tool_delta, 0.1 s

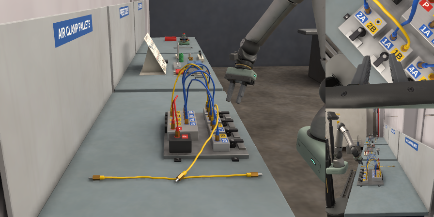R 268 389 1343, -32 87 -37, -77 -1 64, 32. Base. Camera 552, -1 30 95, 100 2 0

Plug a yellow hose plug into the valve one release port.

R540466496515486471500 B500500500
